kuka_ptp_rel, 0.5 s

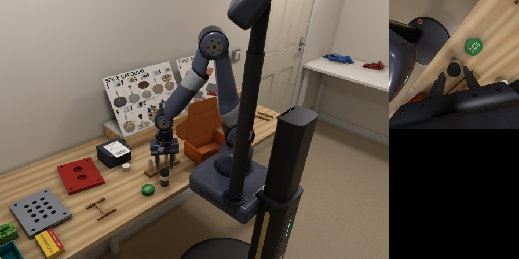R joints -46 25 121 -1 34 80, 263 206 103, 0 -1 -100, 55 83 -1, 44. Torso joints 583. Base. Camera -522 916 902, 57 -65 -50, -73 -68 5

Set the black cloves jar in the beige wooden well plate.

PTP_REL {A1 0.41, A2 5.02, A3 1.02, A4 0.25, A5 -6.20, A6 -0.34}
GRIP(53.5)
